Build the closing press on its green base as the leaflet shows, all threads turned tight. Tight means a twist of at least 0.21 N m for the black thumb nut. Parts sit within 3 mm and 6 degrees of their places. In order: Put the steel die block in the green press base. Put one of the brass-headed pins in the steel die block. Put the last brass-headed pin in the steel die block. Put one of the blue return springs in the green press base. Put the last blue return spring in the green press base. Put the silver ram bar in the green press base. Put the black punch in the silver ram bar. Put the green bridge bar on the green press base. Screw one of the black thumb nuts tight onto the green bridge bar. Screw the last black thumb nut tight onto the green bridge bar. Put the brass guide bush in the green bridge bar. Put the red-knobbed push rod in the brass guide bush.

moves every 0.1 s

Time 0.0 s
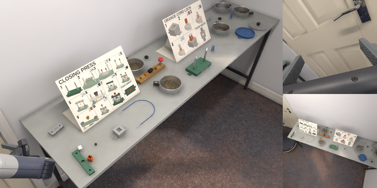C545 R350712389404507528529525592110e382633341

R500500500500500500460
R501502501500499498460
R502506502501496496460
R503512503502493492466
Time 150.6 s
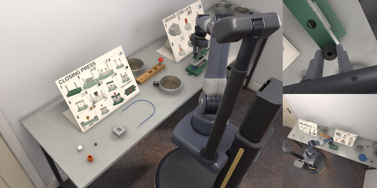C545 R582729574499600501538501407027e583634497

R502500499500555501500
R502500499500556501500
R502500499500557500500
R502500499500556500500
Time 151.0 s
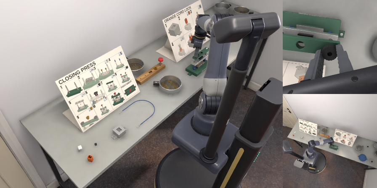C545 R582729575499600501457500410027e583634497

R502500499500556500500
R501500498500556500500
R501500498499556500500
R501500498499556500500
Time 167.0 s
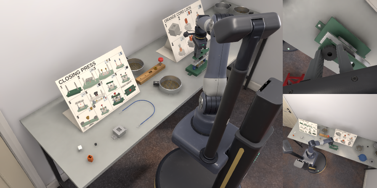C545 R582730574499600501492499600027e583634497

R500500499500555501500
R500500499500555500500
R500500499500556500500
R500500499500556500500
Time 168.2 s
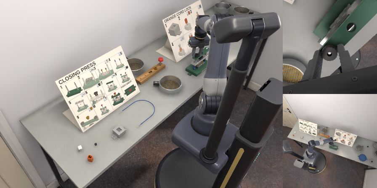C545 R582730574499600501598500521036e583634497

hold
hold
R500499499500497500500
R500499499500478500500
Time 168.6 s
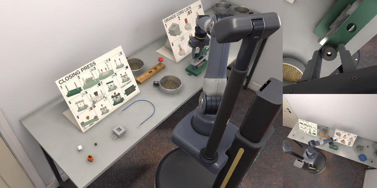C545 R582730574499600501596500527035e583634497

R500500500500458500500
R500500500500450500500
R500499500500447500500
R500499499500447500500
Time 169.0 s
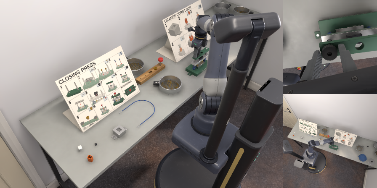C545 R582730574499600501551500586035e583634497

R500500499500447500500
R500500500500447500500
R500499500500447500500
R500499500500448500500
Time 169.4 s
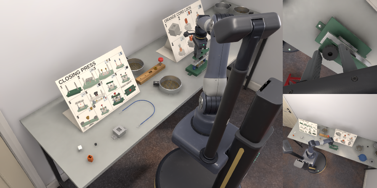C545 R582730574499600500474499597035e583635497

R500500500501448500500
R500500499501447500500
R500499499500447499500
R500499500500448499500
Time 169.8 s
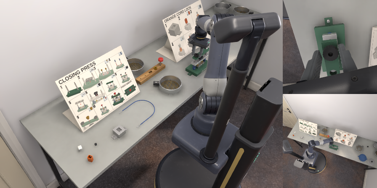C545 R582730574499600501413499549035e583634497

R500500500500448500500
R500500499500447500500
R500500499500447500500
R500499500500447499500
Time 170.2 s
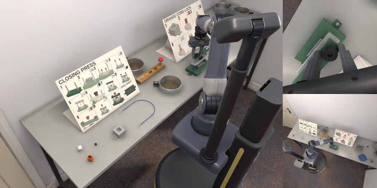C545 R582730574499600501404499471035e583634497

R501499500500447499500
R500500500500448500500
R500500500500447500500
R500499500500448500500
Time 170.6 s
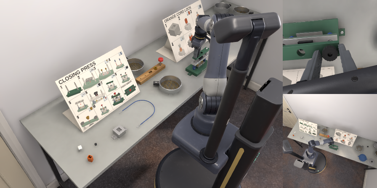C545 R582730574499600501453500412035e583634497

R500499499500448500500
R500500499500447500500
R500500499501448500500
R500500500501448500500
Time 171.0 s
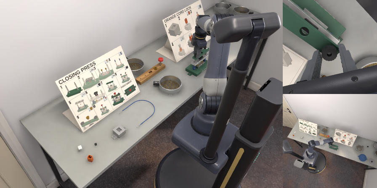C545 R582730574499600501530501405035e583634497

R501499500500451499500
R501499500500469499500
hold
hold
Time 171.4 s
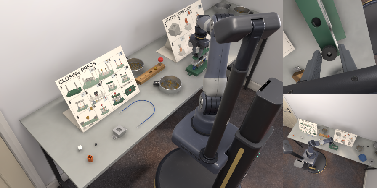C545 R582730574499600501563501422035e583634497

R500500499500500500491
hold
R500500499500500500491
hold
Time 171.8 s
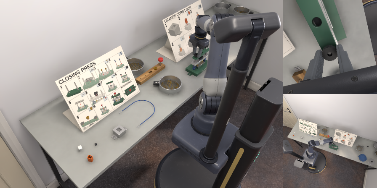C545 R582730575499600501563501423027e583634497

R500500499500504500500
R500500499500523500491
R500500499500543501500
R501500499500553501500
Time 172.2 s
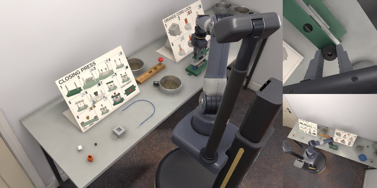C545 R582730574499600501524501403027e583634497

R501500499500555501500
R500499499500554500500
R500499499500554500500
R500499499500554501500
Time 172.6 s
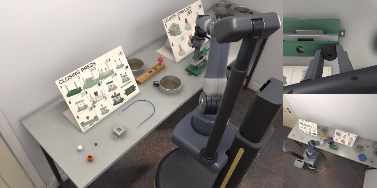C545 R582730574500600501445500417027e583634497

R501499499500554501500
R501499499500554501500
R501499499500554500500
R501499499500554501500
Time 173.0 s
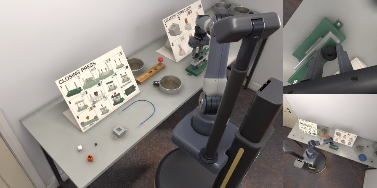C545 R582730574500600501402500482027e583634497

R501499499500555501500
R501499499500555501500
R501499500500555500500
R501499500500555500500
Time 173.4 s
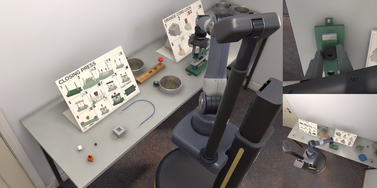C545 R582730574499600501420499560027e583634497

R501499500500553501500
R501499499500545500500
R501499499500535500500
R501499499500525500500
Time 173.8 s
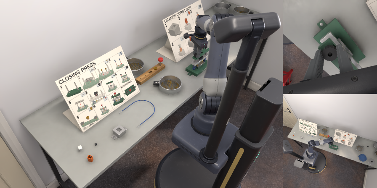C545 R582730574499600501467499595027e583634497

R501499499500517500500
R501500499500509500500
hold
hold
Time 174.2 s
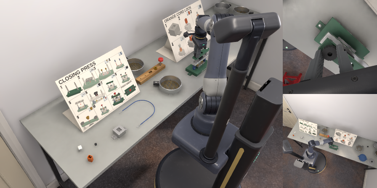C545 R582730574499600501478499597027e583634497

R501500499500501500510
R501500499500501500509
hold
hold
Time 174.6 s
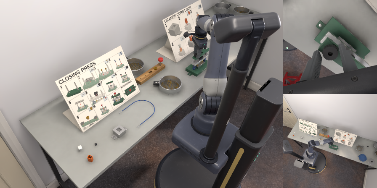C545 R582730574499600501479499598036e583634497

R500498500
R500490500
R500481501501499500518
R499474507504498500500
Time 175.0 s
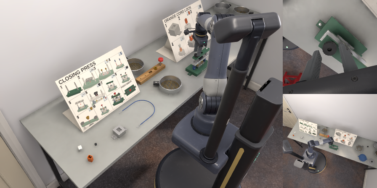C545 R582724575499600503478497597041e583634495

R499472515509496500500
R498479522513494500500
R497490525514493500500
R497497525515493499500
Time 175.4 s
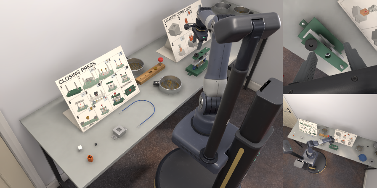C545 R581717585499598521469480593054e583633492

R497498523514494499500
R498498518512495499500
R498499513508493498500
R499500507505479493500
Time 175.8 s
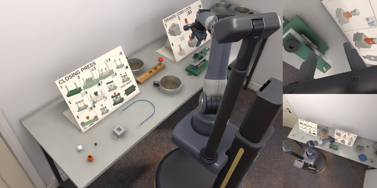C545 R580717592498593536457467584054e582632491

R500500502502463486500
R501499499501456483500
R500499500501454483500
R500500500501454482500
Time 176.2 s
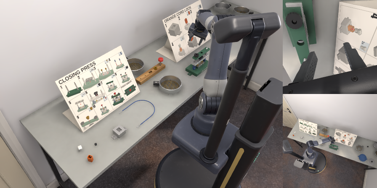C545 R580717592498593536408484537054e582632491

R500500500501454482500
R500500499501454482500
R500500499501453482500
R500499499501454482500
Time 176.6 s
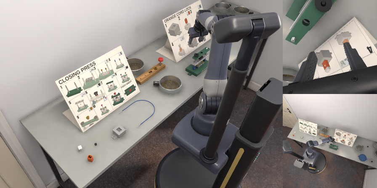C545 R580717592498593537406511468054e582632491

R500499500500454482500
R500500500500454482500
R500500500501454482500
R500499499501454482500
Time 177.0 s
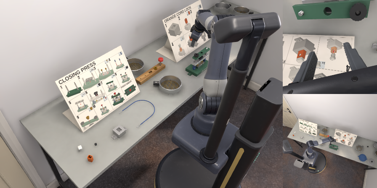C545 R580717592499593536454532417054e582632491

R500499499501457484500
R500500500500473490500
R501500500500490496500
hold
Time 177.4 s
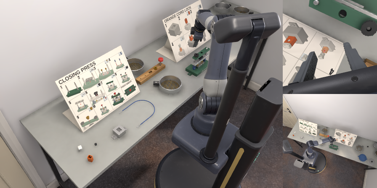C545 R580717592498593536488536407054e582632491

hold
hold
B500497500
B500491500
B501483500
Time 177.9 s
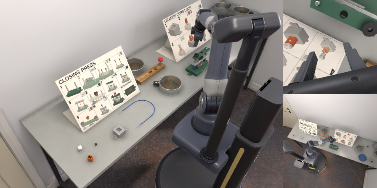C545 R581717593498593536487536408054e584632492

B501476500
B501470500
B501464500
B501458500
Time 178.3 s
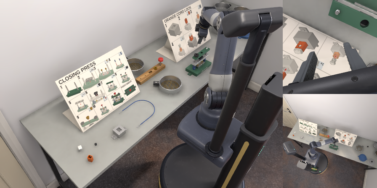C545 R590717602498593536487536408054e592632502

B501453500
B502448500
B502443500
B502438500
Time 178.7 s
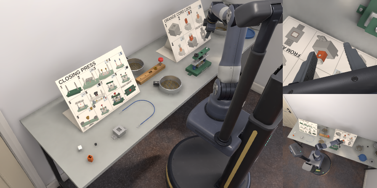C545 R606717619498593536487536407054e608632518

B502435501
B502433501
B502431500
B502428500
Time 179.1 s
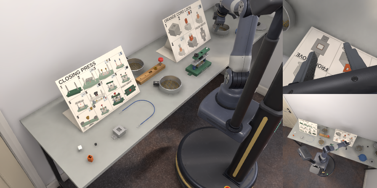C545 R626717640498593536487536407054e628632539

B502427500
B502428500
B503428500
B503428500
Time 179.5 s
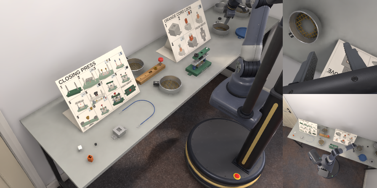C545 R648717663498593536487536407054e650632562

B502431500
B502434500
B502438500
B502440501
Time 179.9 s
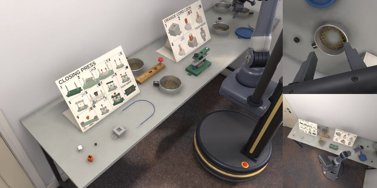C545 R668717685498593536487536407054e670632584

B502444501
B502449500
B501455500
B501460500
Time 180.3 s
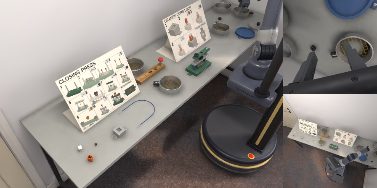C545 R683717701498593536487536407054e685632600

B501466500
B501472500
B501478500
B500485500
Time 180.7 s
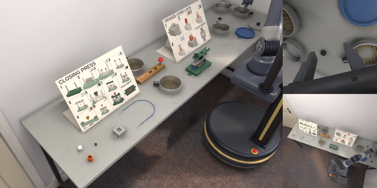C545 R692717710498593536487536407054e694632609

B500493500
hold
hold
hold
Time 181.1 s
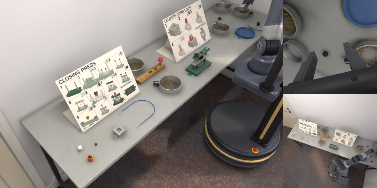C545 R693717712498593536487536407054e695632611

hold
R495505506498497499500
R489510513496494498500
R483517522494490496500
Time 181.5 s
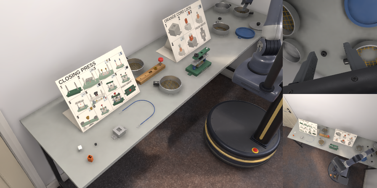C545 R691719714498594533492533406054e695634615

R479521528493487496500
R476524531492486496500
R476524531492485496500
R475525531492485496500
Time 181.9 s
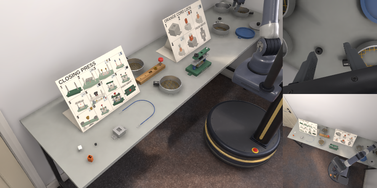C545 R681729728499598521514521403054e690644635

R475525532492485497500
R475525532492485498500
R476525532492485499500
R477528529492486499500
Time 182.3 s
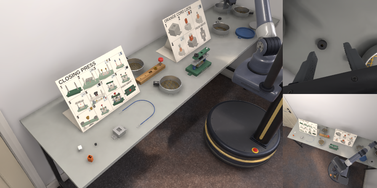C545 R670740742499600508537508407054e684663655

R480531526493487499500
R487527517496492500500
R494519507499497500500
R498509501
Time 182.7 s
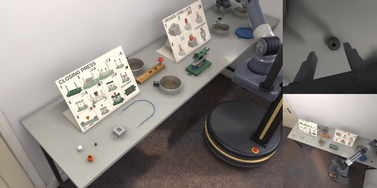C545 R664752749499600500549500413054e680683666

R499505500
hold
hold
hold
hold
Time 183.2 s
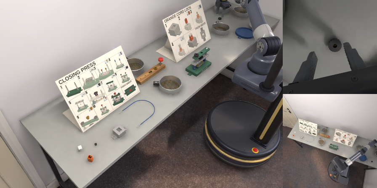C545 R664754749499600500549501413054e680684667

hold
R501498499
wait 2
R501499499
hold
R501500498
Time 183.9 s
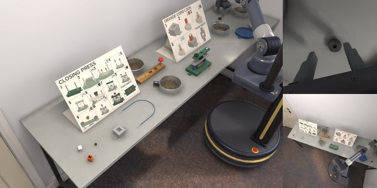C545 R664754749499600500549501413054e680683667

R502506494
R503513490500499500500
R503515492
R501514497
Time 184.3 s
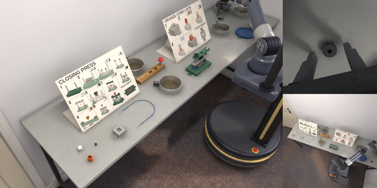C545 R665759747499600500549501413054e681681665

R500510499
R500505499
hold
hold
hold
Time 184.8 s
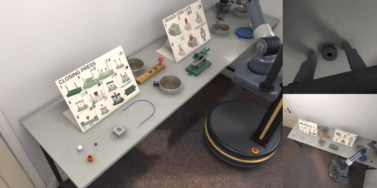C545 R665762747499600500549501413054e680682666

R500499499500500500492
hold
hold
R501499499500500501492
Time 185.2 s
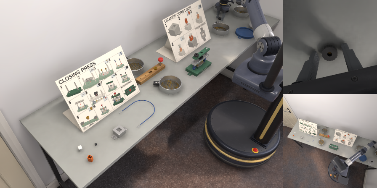C545 R665762747499600500549501413041e680682666

hold
R501499499501500500492
R500499499
R500499499500500500492
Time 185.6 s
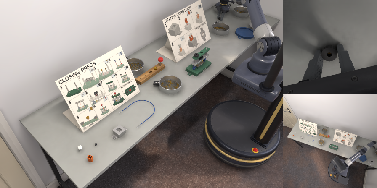C545 R665762747499600501549501413028e681681666

hold
R500499499
R500493499
R500483499500500500492
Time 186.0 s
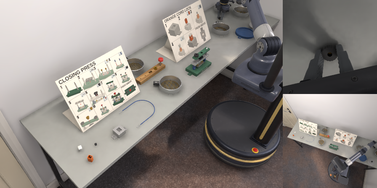C545 R665760747499600500549501413027e681681666

R499472494501498500500
R495463485502495501500
R491463473503490502500
R487472463504486502500
